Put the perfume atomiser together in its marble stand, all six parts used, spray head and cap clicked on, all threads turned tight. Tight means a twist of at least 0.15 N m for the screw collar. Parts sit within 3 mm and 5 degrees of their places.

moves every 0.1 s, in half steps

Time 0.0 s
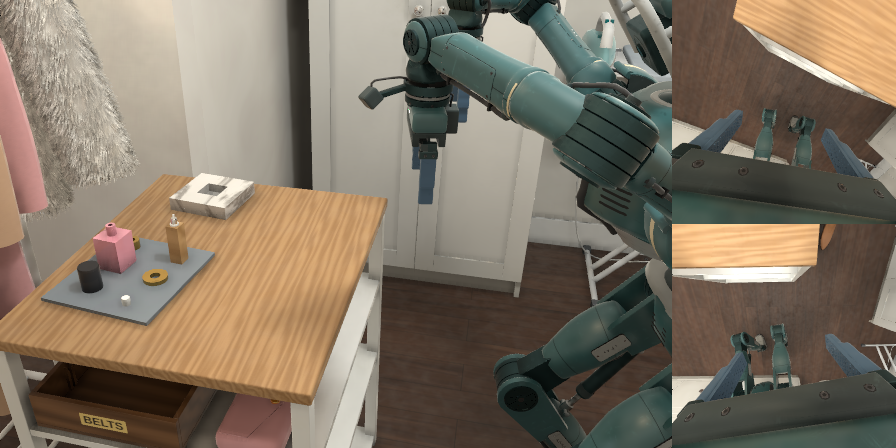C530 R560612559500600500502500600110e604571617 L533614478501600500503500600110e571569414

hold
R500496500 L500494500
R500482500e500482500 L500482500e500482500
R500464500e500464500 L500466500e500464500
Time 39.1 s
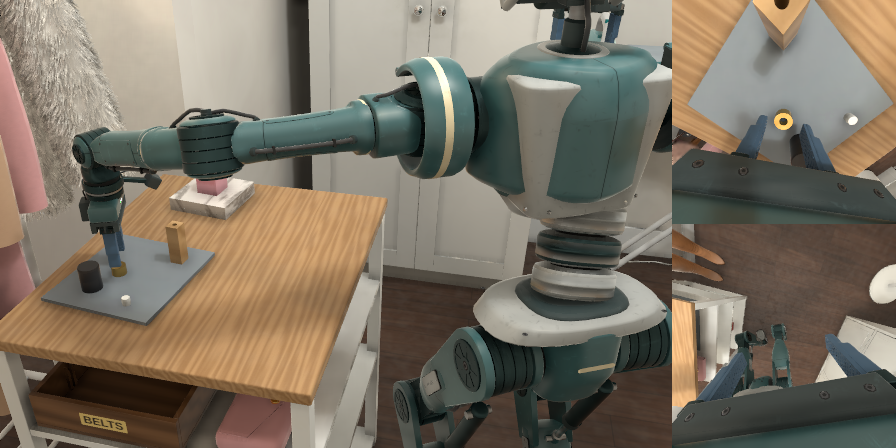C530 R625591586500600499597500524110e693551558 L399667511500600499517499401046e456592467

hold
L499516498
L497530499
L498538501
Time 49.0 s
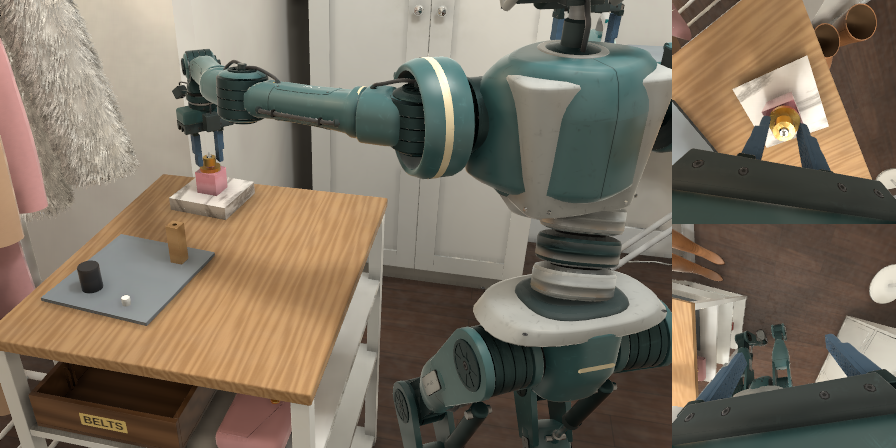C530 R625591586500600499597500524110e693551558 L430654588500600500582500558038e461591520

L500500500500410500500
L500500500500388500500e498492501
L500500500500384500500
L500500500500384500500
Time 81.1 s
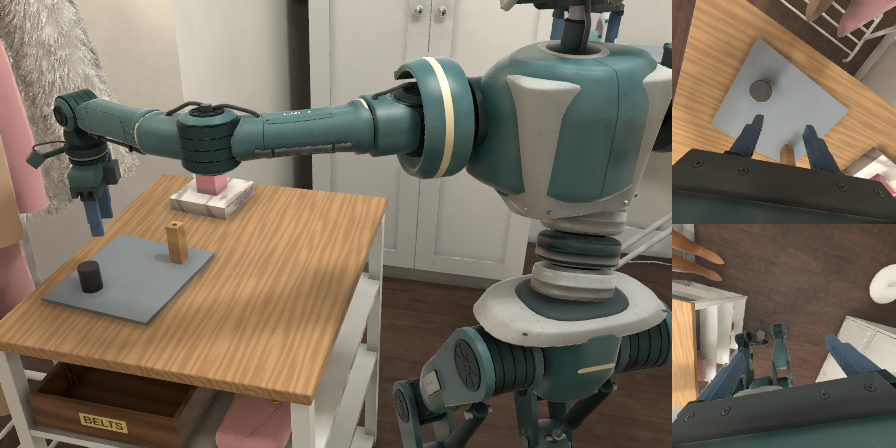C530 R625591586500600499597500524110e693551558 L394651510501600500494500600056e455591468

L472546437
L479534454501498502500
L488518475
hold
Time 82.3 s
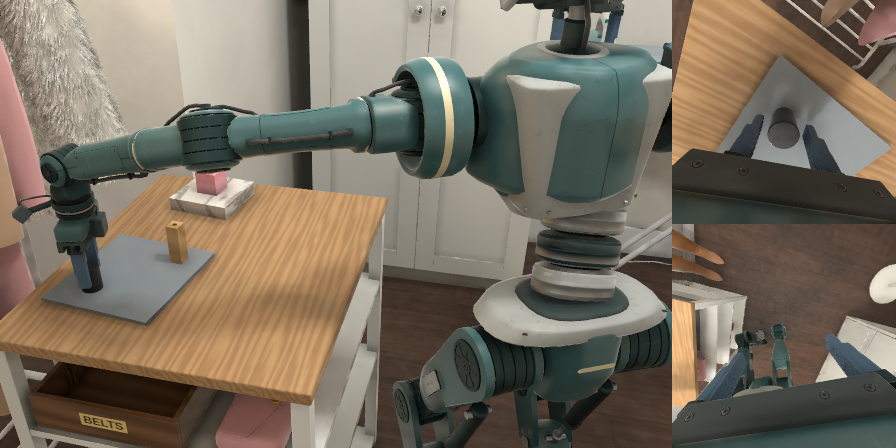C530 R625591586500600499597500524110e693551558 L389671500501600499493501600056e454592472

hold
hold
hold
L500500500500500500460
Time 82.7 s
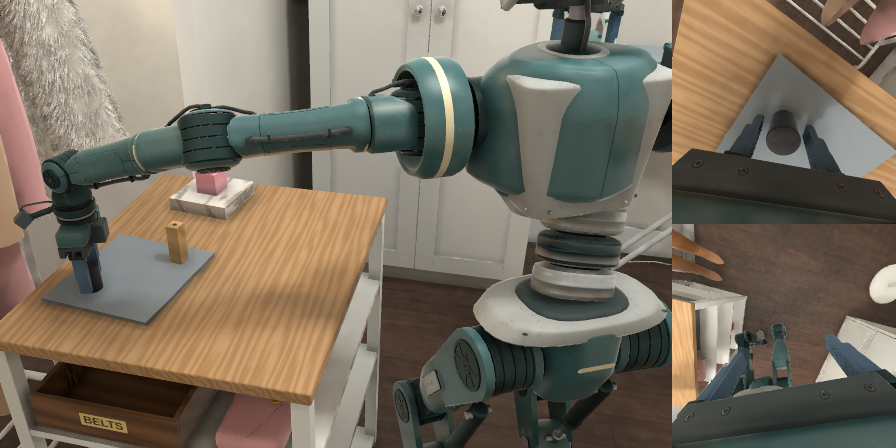C530 R625591586500600499597500524110e693551558 L389672500501600499493501600056e454593473

L500500500500500500460
L500500500500500500460
L500500500500500500460
L500500500500500500490
L500500500500500500490
L500500500500500500490
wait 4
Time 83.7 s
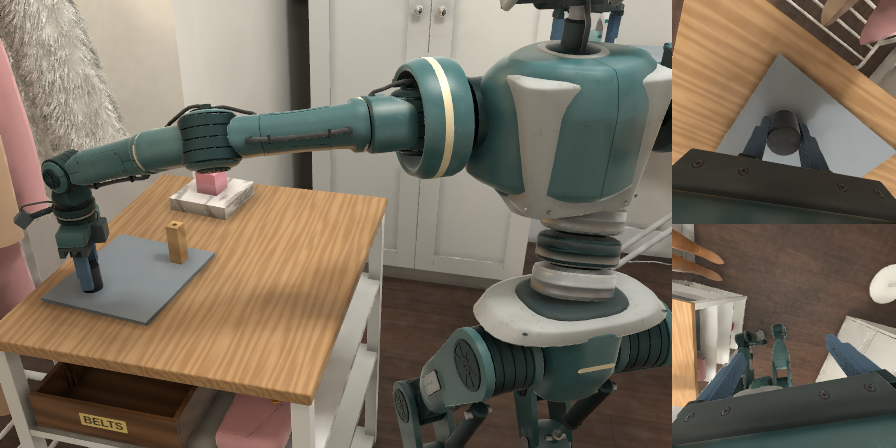C530 R625591586500600499597500524110e693551558 L389672500501600500493501600037e454593473

L506478513
L512454525
L518430541
L521418546
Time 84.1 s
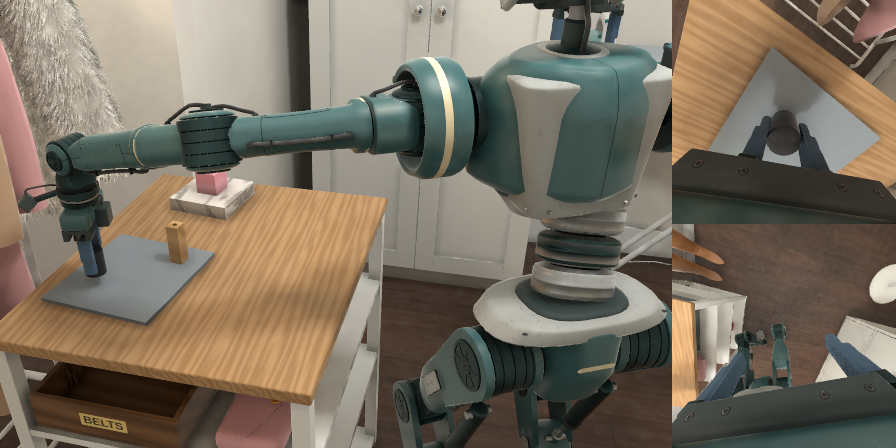C530 R625591586500600499597500524110e693551558 L391664504500600500493500600037e455591469

L525412551
L526412553
L525414555
L523416559
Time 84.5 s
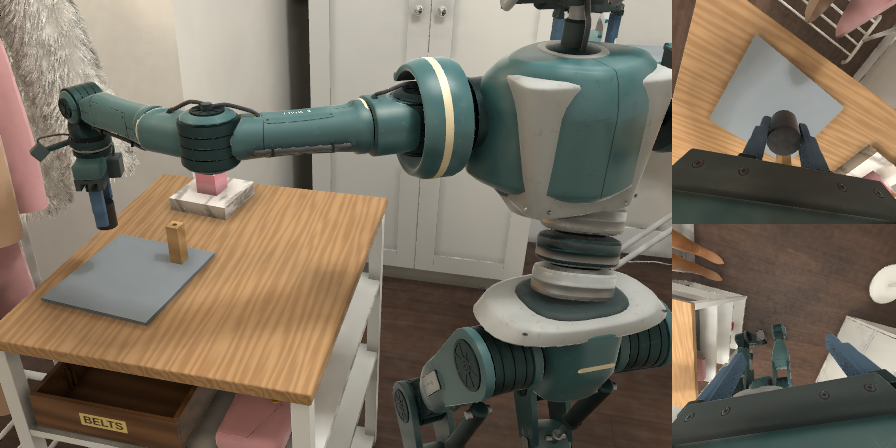C530 R625591586500600499597500524110e693551558 L396646515500600500493500600037e455590469

L524418564
L523424569
L519438579
L519454589
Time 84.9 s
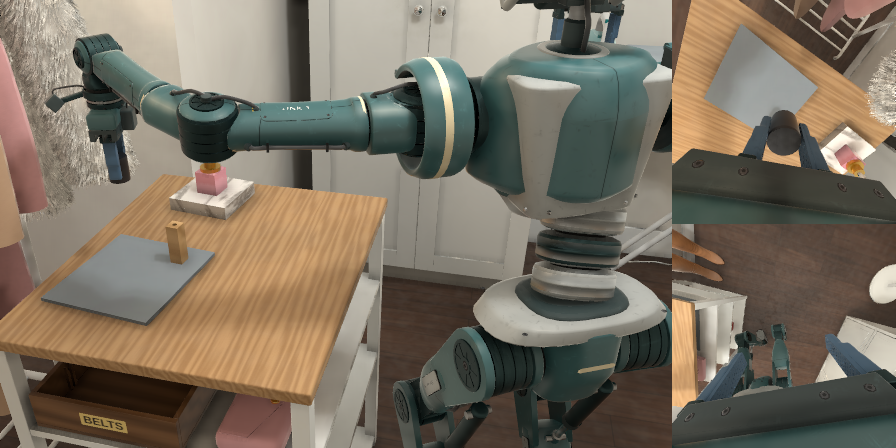C530 R625591586500600499597500524110e693551558 L401630530500600500493500600037e454589478

L522474596e498484576
L528490599e499486573
L541498593e502490557
L556504587
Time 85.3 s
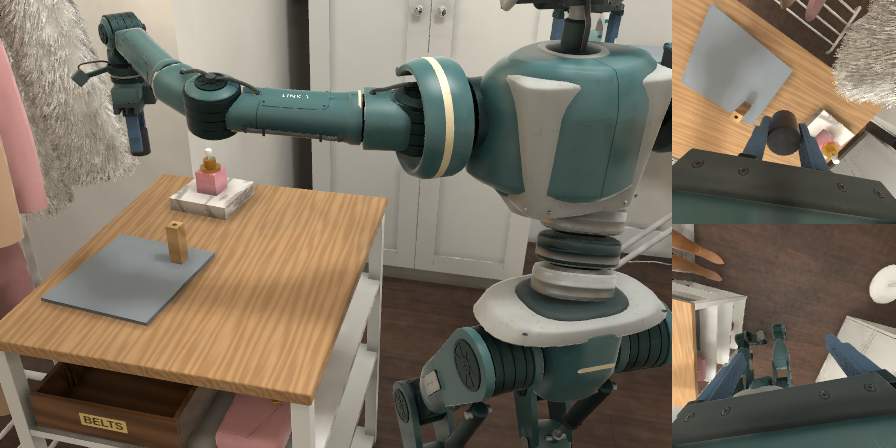C530 R625591586500600499597500524110e693551558 L407627550500600499493501600037e453586493

L560510585
L560520585
L554530587
L551534586
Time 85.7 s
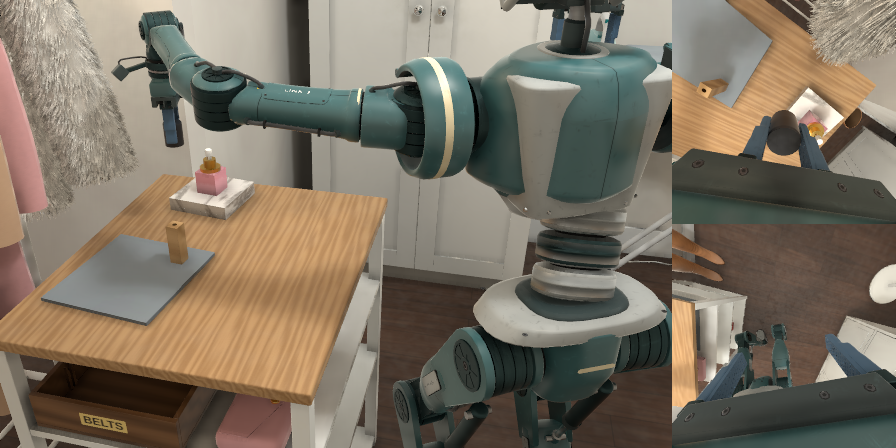C530 R625591586500600499597500524110e693551558 L419630567500600499493501600037e455586502

L546538587
L543538585
L534534571
L525528555
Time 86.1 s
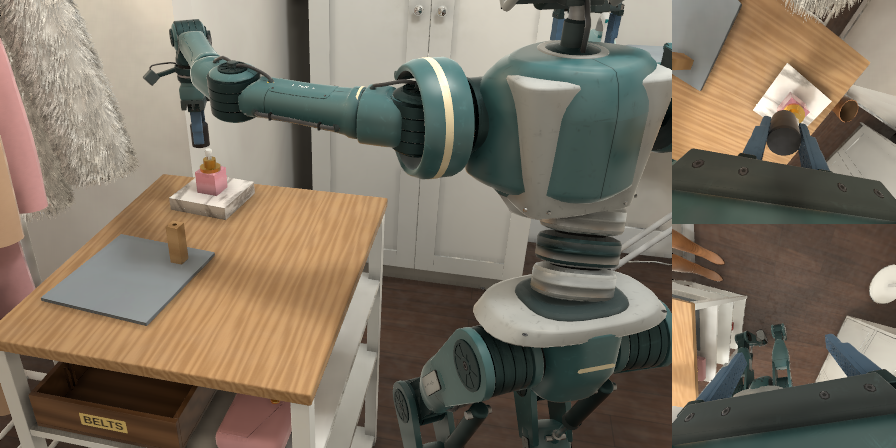C530 R625591586500600499597500524110e693551558 L428638584501600499493501600037e459588517

L513516530
L505504511
hold
hold
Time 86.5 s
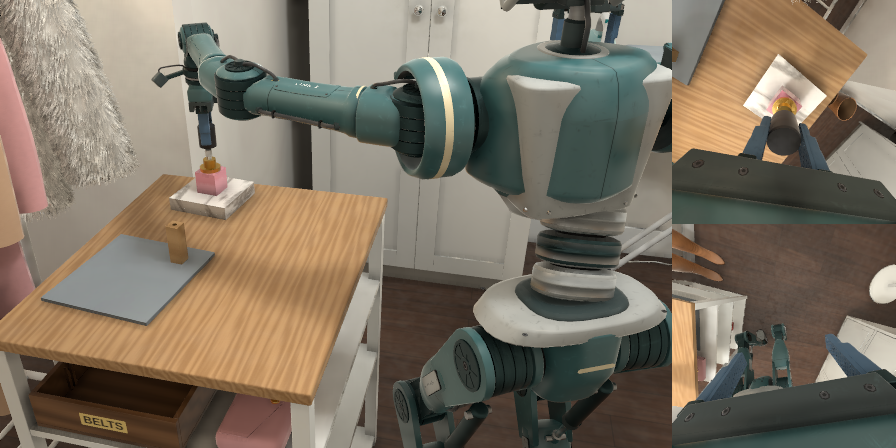C530 R625591586500600499597500524110e693551558 L430640588500600499493501600037e460589520

L498506501
L498512501
L500520500
L500524500
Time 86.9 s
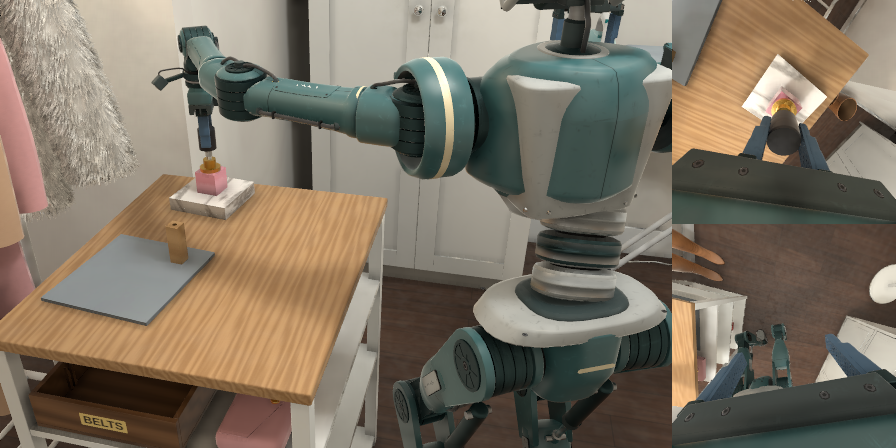C530 R625591586500600499597500524110e693551558 L430643588501600499493501600037e461590520

L500524500
L500520500
L500516500500504500500
L500510500501510502500
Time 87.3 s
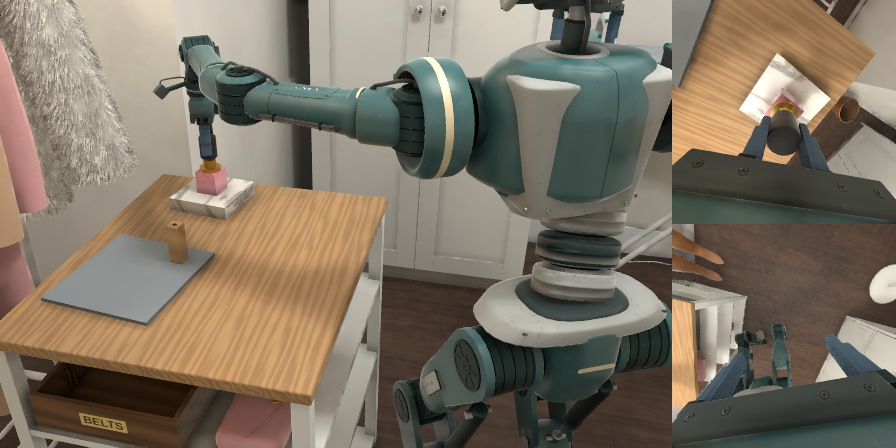C530 R625591586500600499597500524110e693551558 L430647588501600499494501600037e460592520

L500508500501522502500
L500506500500532500500
L500508500499538498500
L500508500500536500500
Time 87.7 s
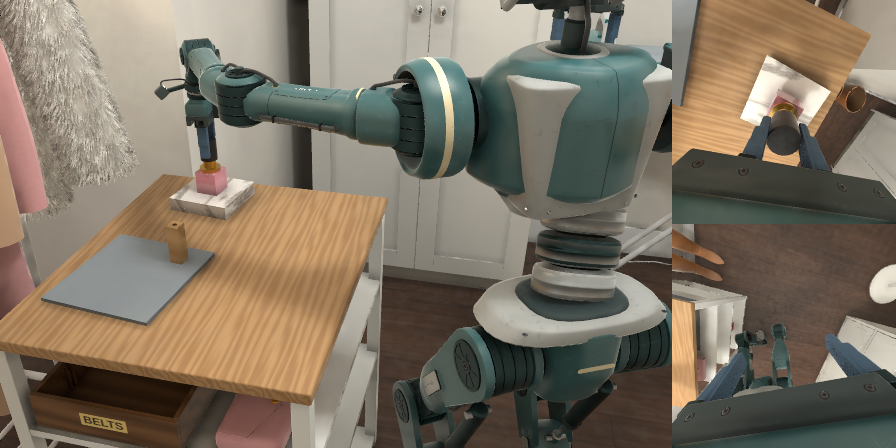C530 R625591586500600499597500524110e693551558 L430648589500600500514500599037e460592520

L499508498500524500500
hold
hold
hold
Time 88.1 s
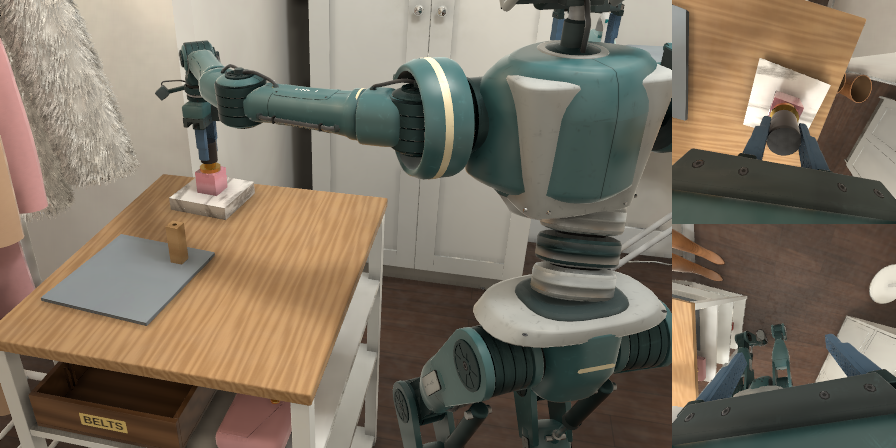C530 R625591586500600499597500524110e693551558 L430649588501600500525500597037e460593520

L500506500
L500510500
L500514500
L498514501
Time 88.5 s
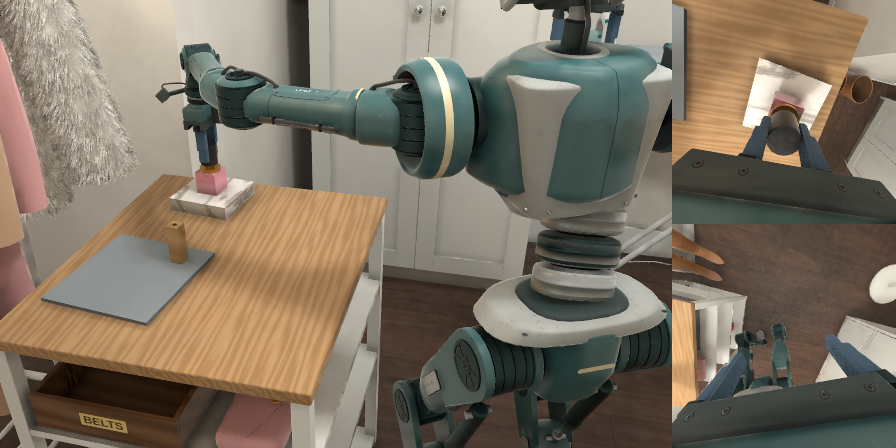C530 R625591586500600499597500524110e693551558 L430651588501600500524500597037e460593520

L498514501
L500514500
L500514500
L500520500
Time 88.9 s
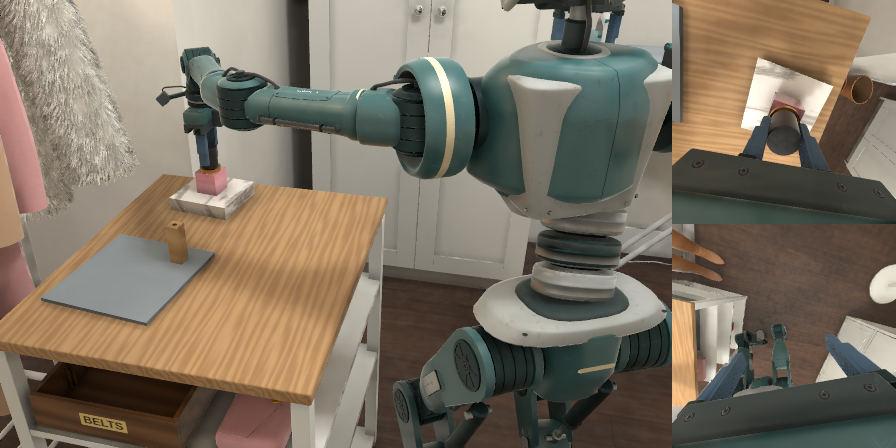C530 R625591585500600500597501524110e693551558 L430653588500600500524500597037e461594520

hold
hold
hold
L498512501
L498504501
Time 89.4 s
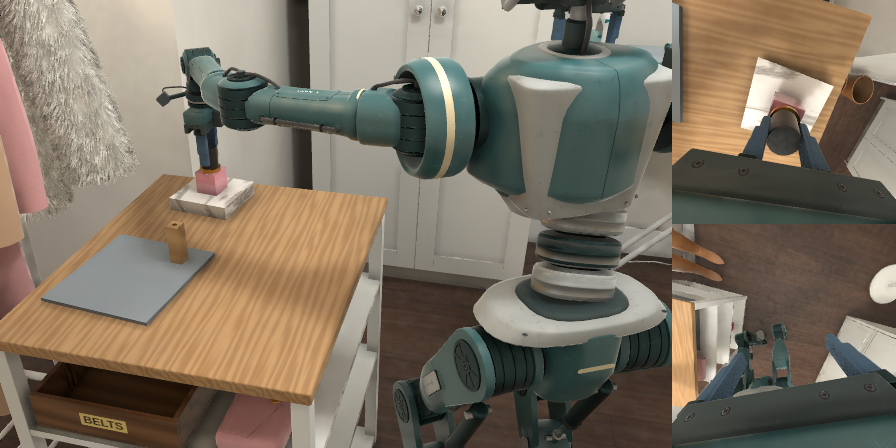C530 R625591585500600499597501524110e693551558 L430653588501600500524500597037e461594520

L498496501
L500490500
L500488500
hold
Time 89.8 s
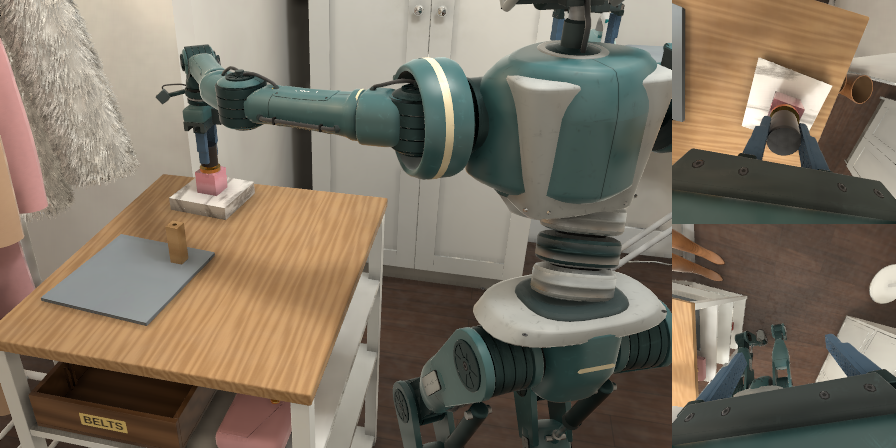C530 R625591586500600499597500524110e693551558 L430651588501600500524500597037e460594520

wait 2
L500496500
L500494500
L500492500
L500492500
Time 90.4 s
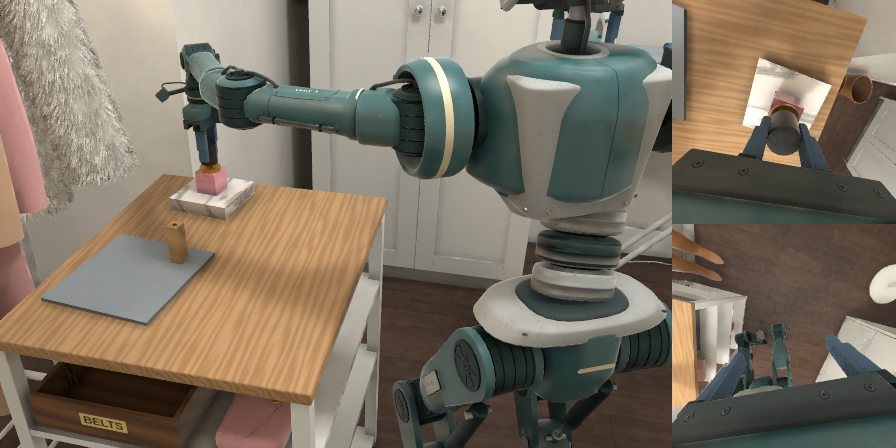C530 R625591586500600499597500524110e693551558 L430650588501600500524500597037e460593520

L500492500
L500494500
hold
hold
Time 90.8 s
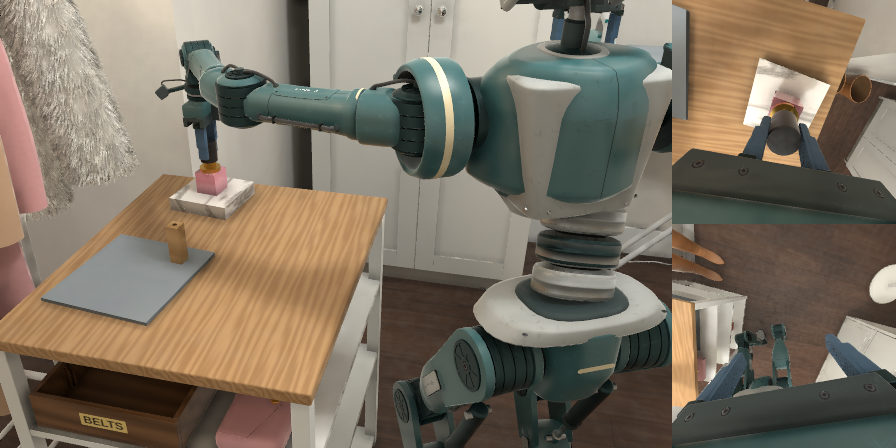C530 R625591586500600499597500524110e693551558 L430649588501600500524500597037e460593520

hold
L500506500
L498514501
L498518501
L500516500
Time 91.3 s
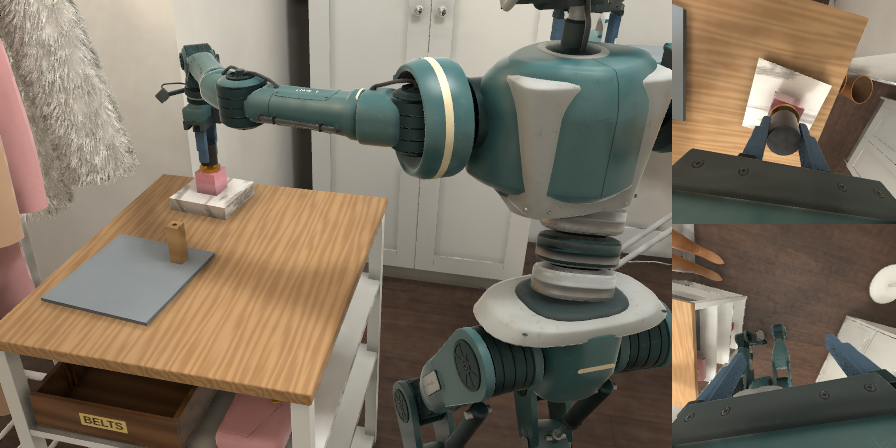C530 R625591586500600499597500524110e693551558 L430651588501600500524500597037e461594520

L500514500
L500514500
L498516501
L498522501
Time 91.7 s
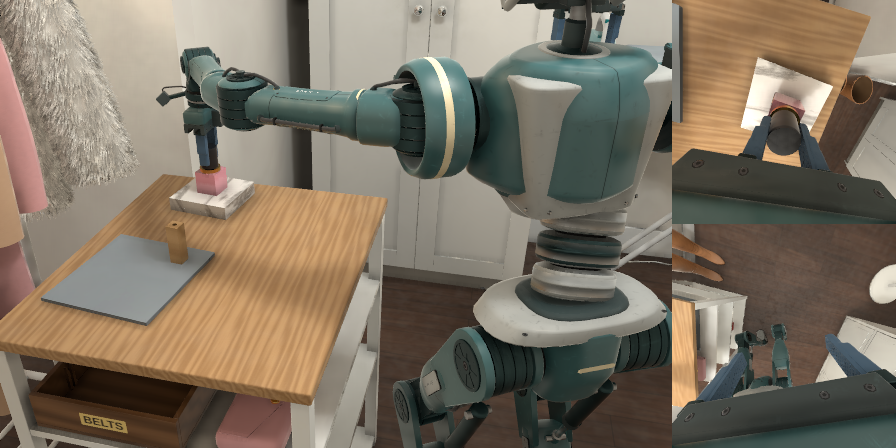C530 R625591585500600500597501524110e693551558 L430653588501600500524500597037e461594520

L498522501
hold
hold
L498514501
L498506501
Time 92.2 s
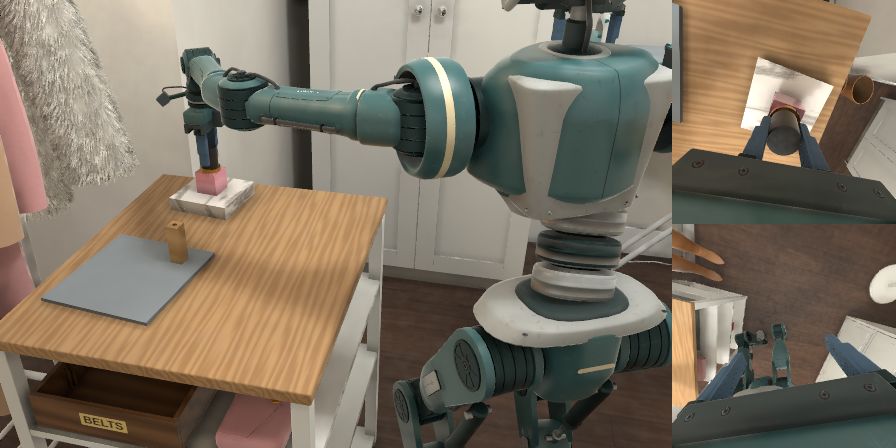C530 R625591585500600499597501524110e693551558 L430653588501600500524500597037e461594521

L498496501
L498488501
hold
L500494500
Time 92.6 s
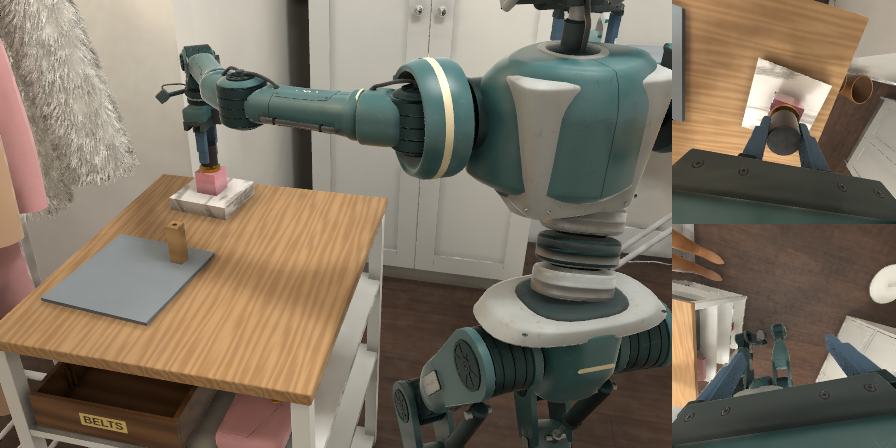C530 R625591586500600499597500524110e693551558 L430651589501600500524500597037e461594520

hold
hold
L500496500
L500494500
L500494500
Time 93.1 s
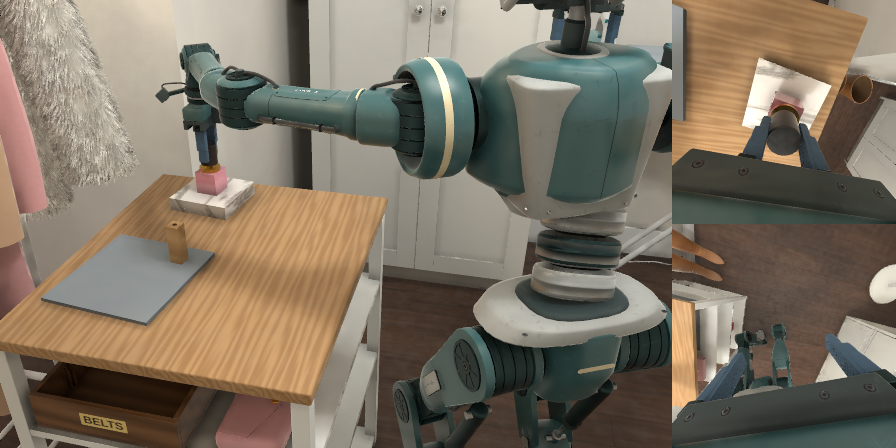C530 R625591586500600499597500524110e693551558 L430650588501600500524500597037e461593520

L500494500
L500494500
L500494500
L500496500
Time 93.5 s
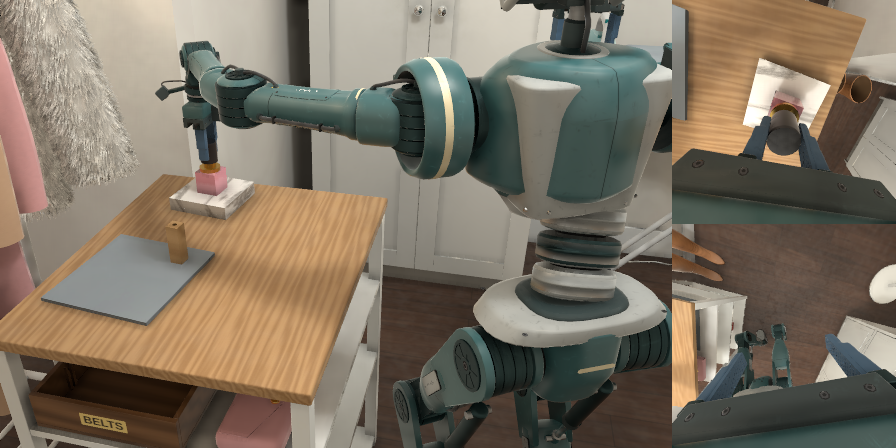C530 R625591586500600499597500524110e693551558 L430649588501600500524500597037e460593520

hold
hold
L498506501
L498514501
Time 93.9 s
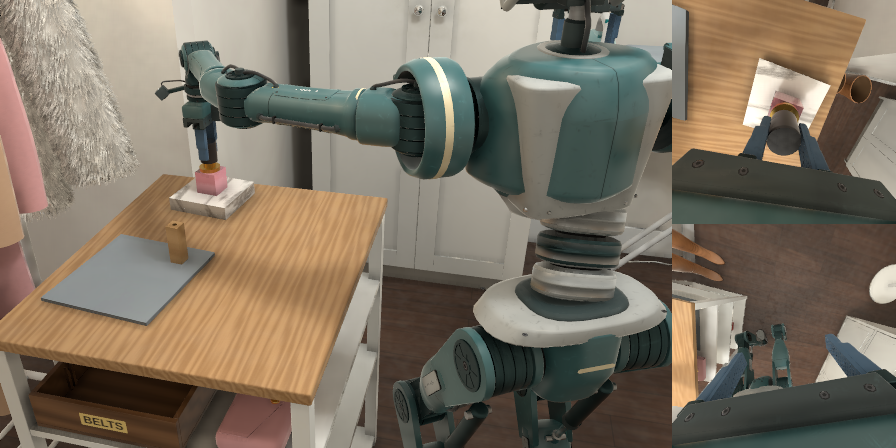C530 R625591586500600499597500524110e693551558 L430650589501600500524500597037e461593520

L498518501
L500516500
L500514500
L500516500
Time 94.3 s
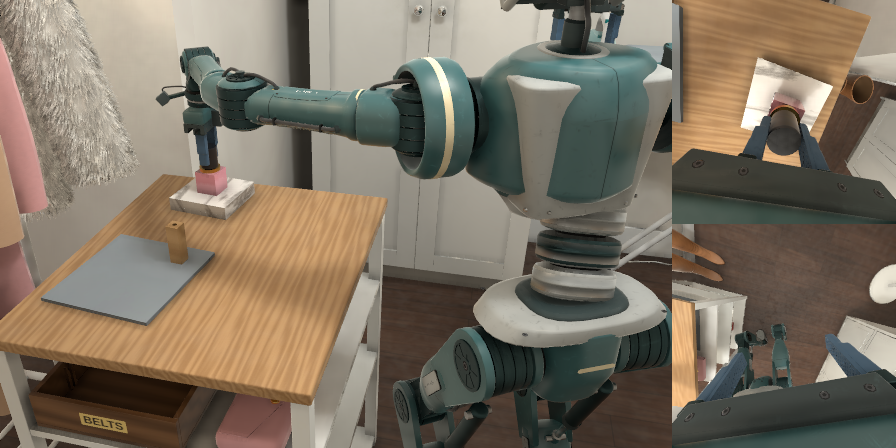C530 R625591585500600499597500524110e693551558 L430652588501600500524500597037e461594520

L498518501
L498524501
L498524501
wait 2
L498516501
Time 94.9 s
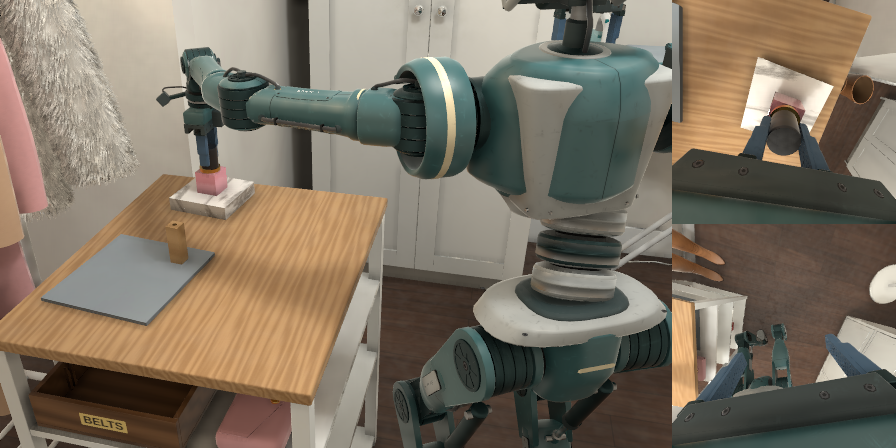C530 R626591585499600500597501524110e693551558 L430653588500600500524500597037e461595521

L498506501
L498498501
L498490501
L498488501
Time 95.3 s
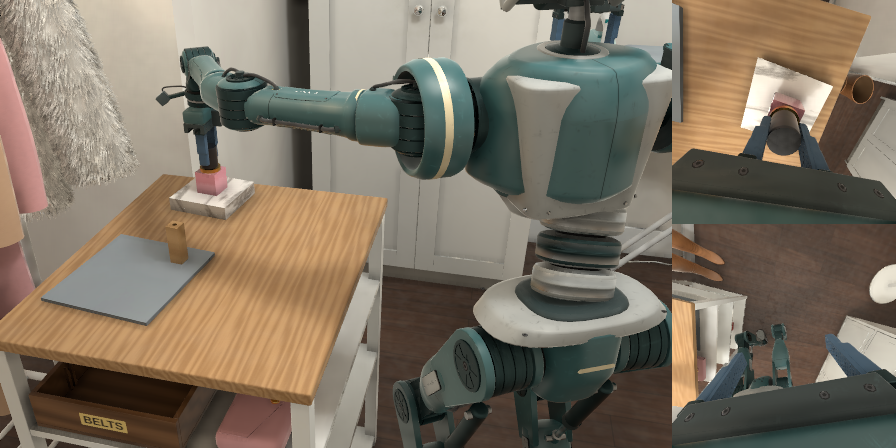C530 R625591586500600499597500524110e693551558 L430652589501600500524500597037e461594520

hold
hold
hold
L500496500
L500494500
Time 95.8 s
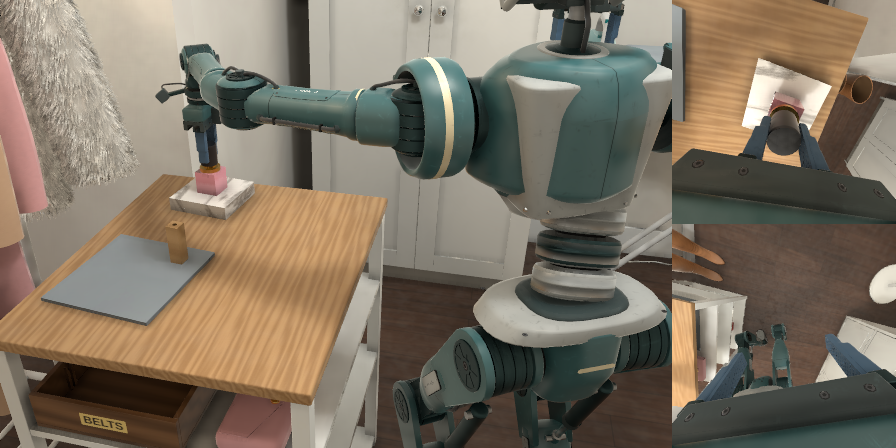C530 R625591586500600499597500524110e693551558 L430651589501600500524500597037e461594520

L500492500
L500494500
L500494500
L500494500
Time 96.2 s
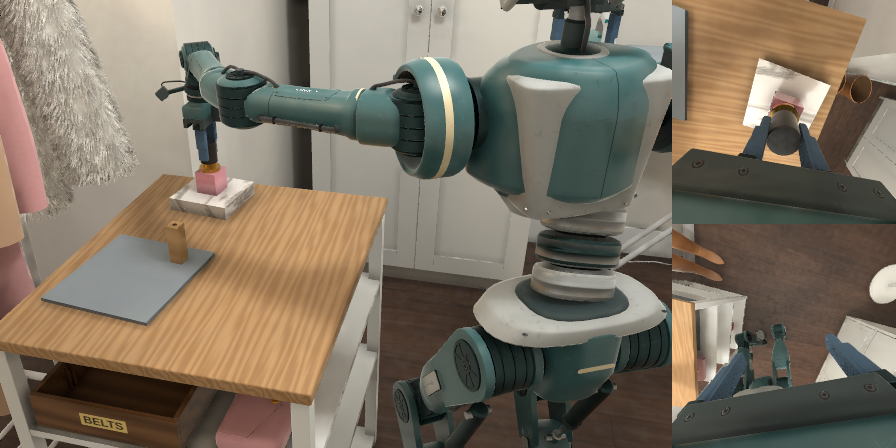C530 R625591586500600499597500524110e693551558 L430650589501600500524500597037e461593520

hold
hold
hold
L498506501
L498514501
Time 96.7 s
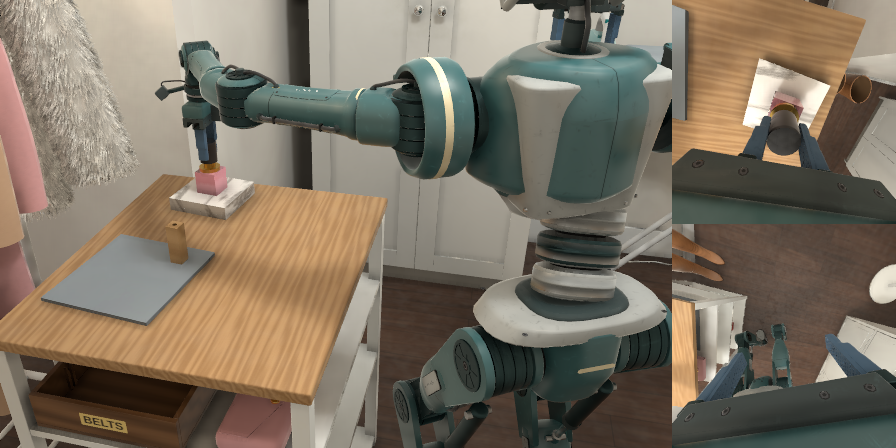C530 R625591586500600499597500524110e693551558 L430650589501600500524500597037e461593520

L500518500
L500516500
L498514501
L498516501
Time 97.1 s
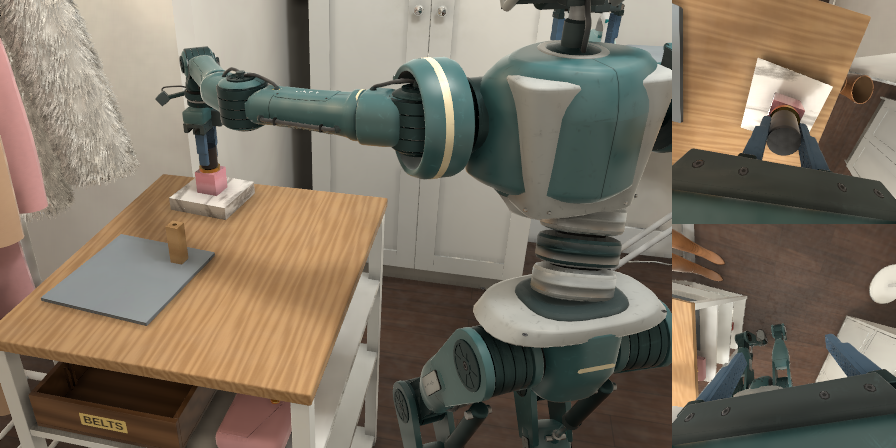C530 R625591585500600499597500524110e693551558 L430652589501600500524500597037e461594521

L498520501
L498526501
L497526502
L497526502
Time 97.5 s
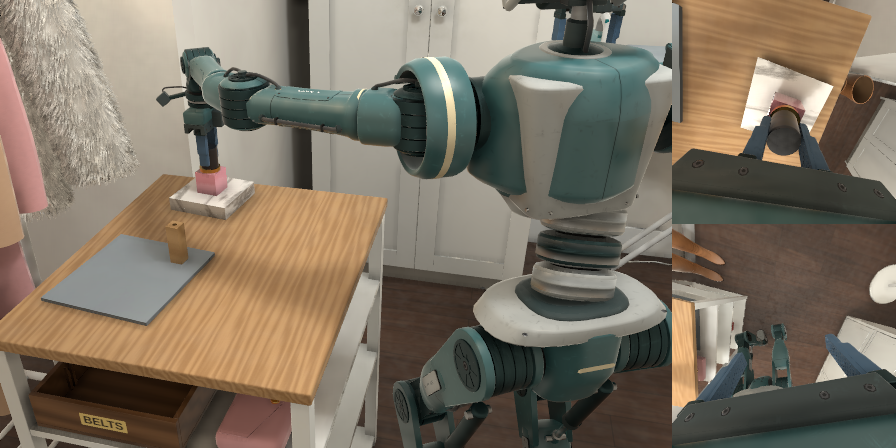C530 R626591585499600500597501524110e693551558 L430653588501600500524500597037e461595521

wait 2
L497516502
L497506502
L497496502
L498488501
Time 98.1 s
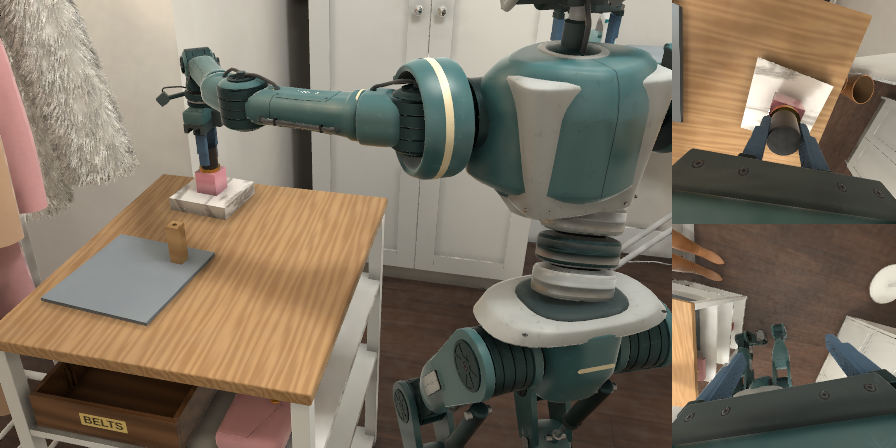C530 R625591586500600499597500524110e693551558 L430653589501600499524500597037e461595521

hold
L498490501
hold
hold
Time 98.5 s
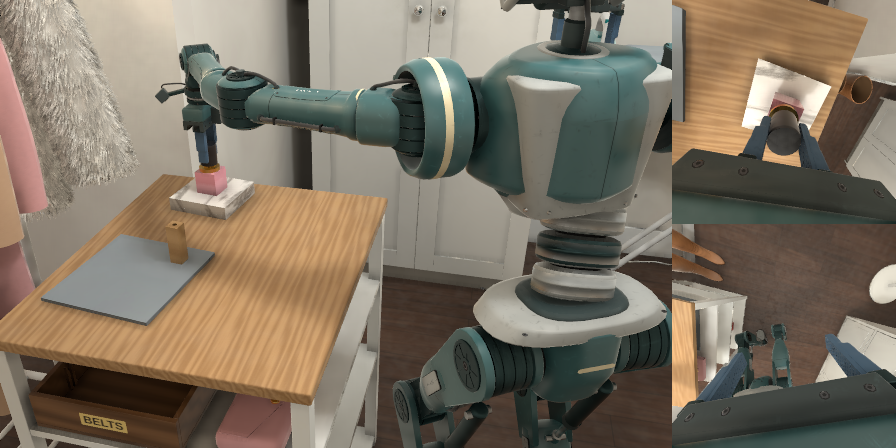C530 R625591586500600499597500524110e693551558 L430651589501600500524500597037e461594521

L500498500
L501496502
L501494502
L500494500
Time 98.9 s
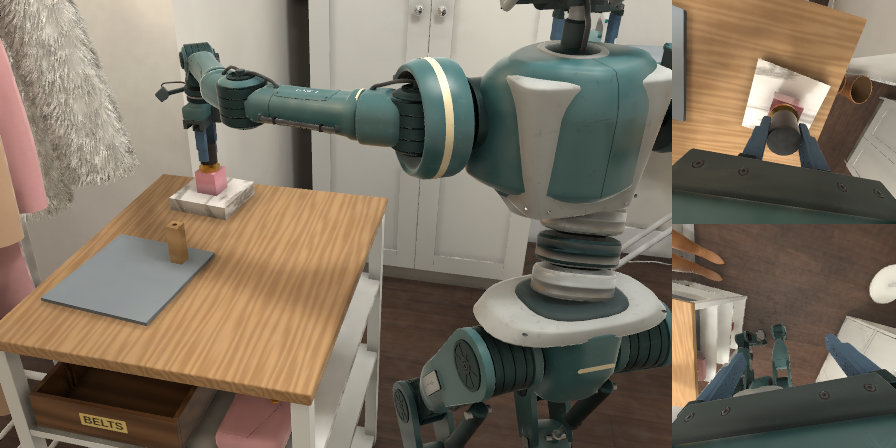C530 R625591586500600499597500524110e693551558 L430650589501600500524500597037e461594521

L500494500
L500494500
hold
hold
hold
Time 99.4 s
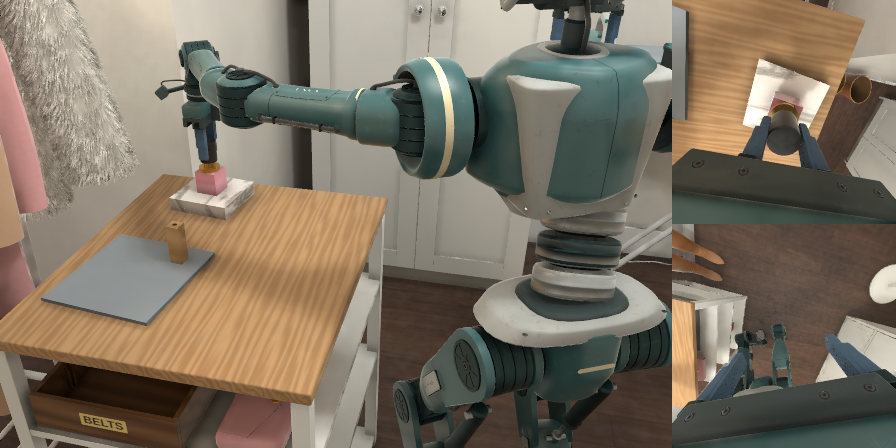C530 R625591586500600499597500524110e693551558 L430649589501600500524500597037e461593521

L500506500
L497512499
L497516499
L498516501
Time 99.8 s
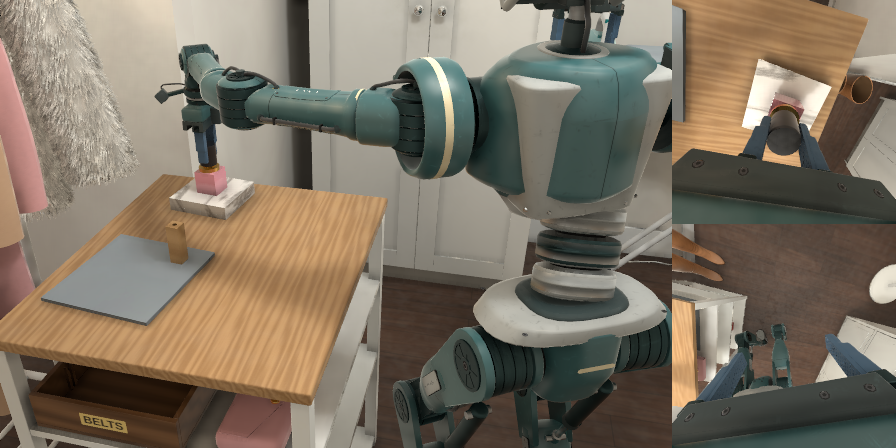C530 R625591586500600499597500524110e693551558 L429651589501600500524500597037e461594521

L500516500
L500516500
L498522501
L497528502
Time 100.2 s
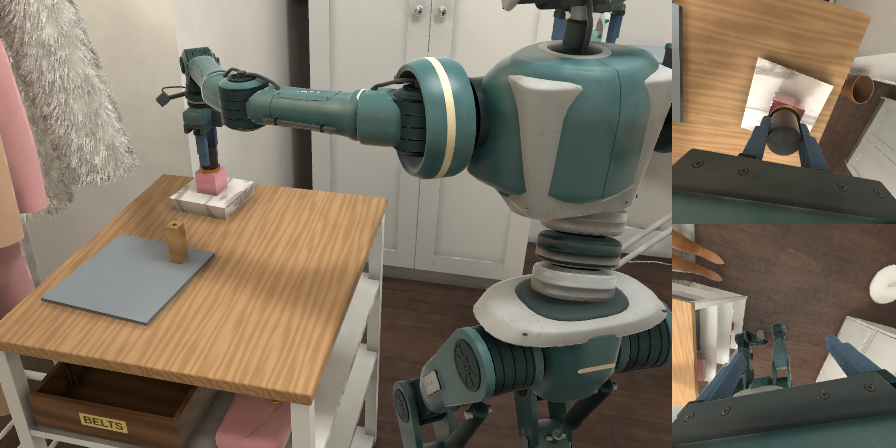C530 R626591585499600500597501524110e693551558 L430653588501600500524500597037e461595521

L497528502
hold
hold
L494518502
L494508502
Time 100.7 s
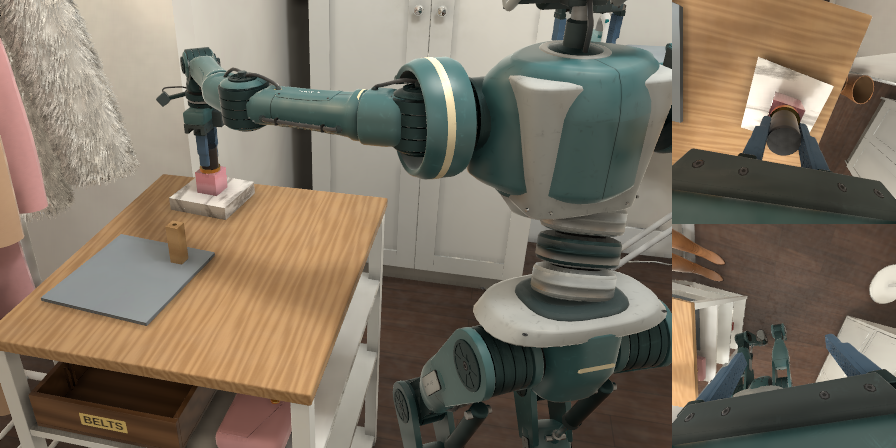C530 R626591585499600500597501524110e693551558 L430653588501600500524500597037e461595521

L497498502
L497488502e498484497
Le499486498
L500492500
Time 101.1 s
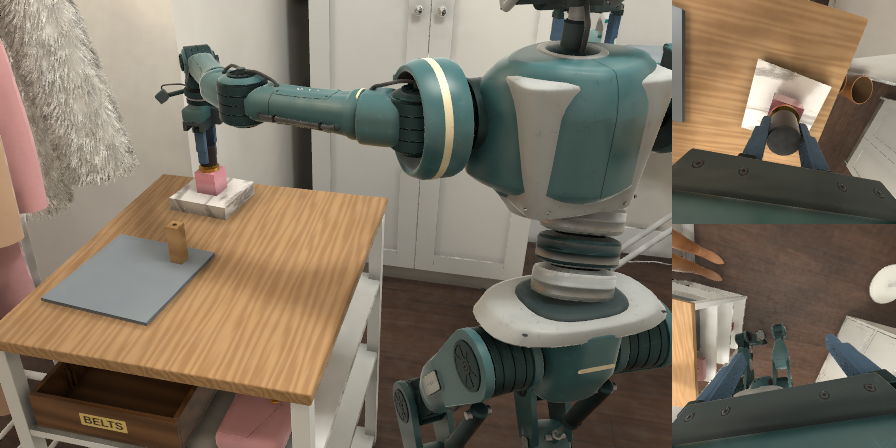C530 R625591586500600499597500524110e693551558 L430651589501600500524500597037e461593521

hold
hold
L498498501
L498494501
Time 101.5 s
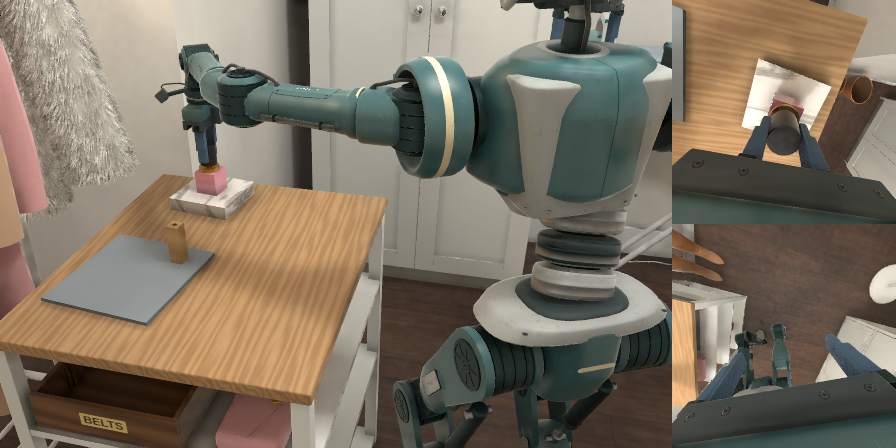C530 R625591586500600499597500524110e693550558 L429651589501600500524500597037e461593521

L500494500
L500494500
L500494500
L500494500
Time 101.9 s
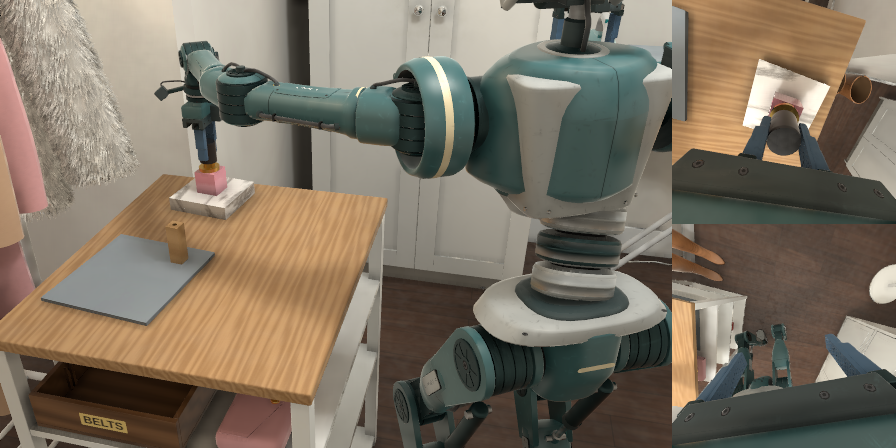C530 R625591586500600499597500524110e693550558 L430649589501600500524500597037e461592521

hold
hold
hold
L502482499
L503464501
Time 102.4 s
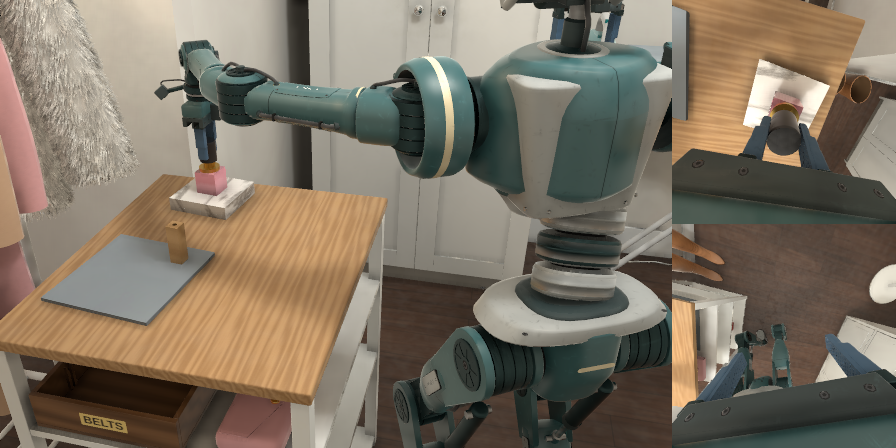C530 R625591586500600499597500524110e693551558 L430648589501600500524500597037e461592520

L503456501
L502462499
L501476497
hold
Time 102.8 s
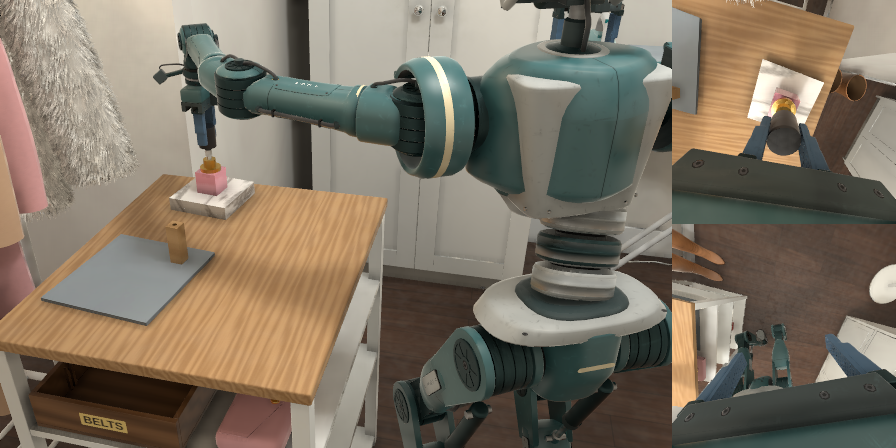C530 R625591586500600499597500524110e693550558 L430640588500600500524500597037e460589520

L500500500
hold
hold
L500506500
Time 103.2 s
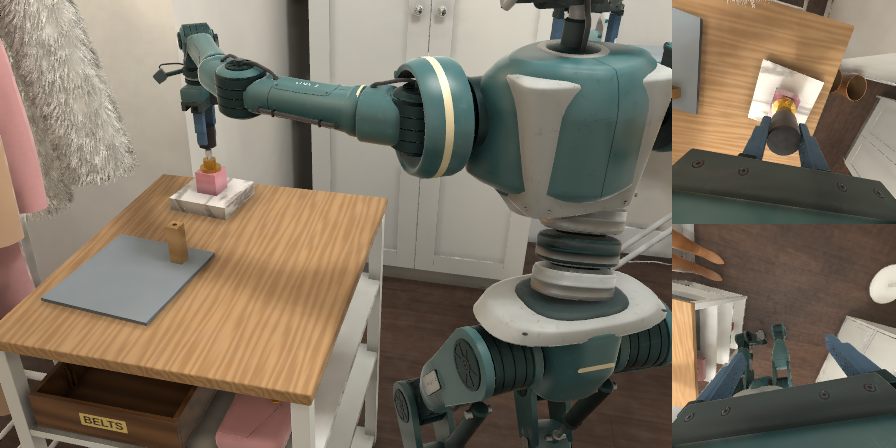C530 R625591586500600499597500524110e693550558 L430640588500600500524500597037e460589520

L498512501
L498520501
L500524500
L500524500
